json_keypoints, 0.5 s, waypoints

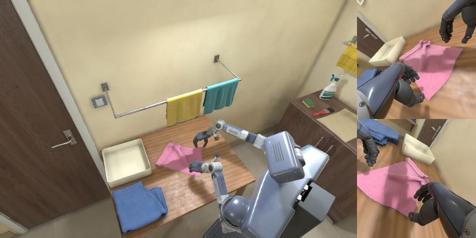R 599 -188 854, -4 13 -99, 71 70 6, 40, tips 15 19 125, 21 74 125, 4 74 125, -13 75 121, -27 76 109. L 473 -22 853, 9 -10 -99, -97 -23 -7, 40, tips 15 -19 124, 21 -74 125, 4 -74 126, -12 -74 121, -27 -77 109. Base. Camera 9 609 2159, 50 -48 -72, -69 -72 0
{"right": {"points": [603.9, -204.0, 972.9, 577.6, -208.9, 852.2, 620.2, -167.2, 856.0], "thumb": [15.0, 19.3, 124.7], "index": [20.9, 73.9, 125.0], "middle": [4.0, 74.2, 125.1], "ring": [-12.9, 74.8, 121.2], "little": [-27.4, 76.4, 109.4]}, "left": {"points": [461.9, -9.4, 971.8, 444.3, -28.5, 850.9, 502.3, -14.5, 855.0], "thumb": [14.9, -19.3, 124.4], "index": [21.4, -73.8, 125.4], "middle": [3.8, -74.5, 125.7], "ring": [-12.1, -74.2, 121.4], "little": [-27.1, -76.6, 109.3]}, "base": [0.0, 0.0, 0.000]}

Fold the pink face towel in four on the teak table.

{"right": {"points": [622.2, -191.9, 935.6, 594.7, -203.2, 815.6, 631.8, -156.3, 817.6], "thumb": [15.2, 19.4, 124.7], "index": [20.6, 74.6, 125.0], "middle": [4.0, 75.0, 124.8], "little": [-27.9, 77.0, 109.1]}, "left": {"points": [475.7, -17.2, 935.8, 454.7, -38.0, 815.7, 512.0, -21.0, 817.7], "thumb": [14.9, -19.1, 123.9], "middle": [3.8, -74.8, 124.8], "little": [-27.1, -76.8, 109.3]}, "base": [0.1, 0.0, 0.000]}
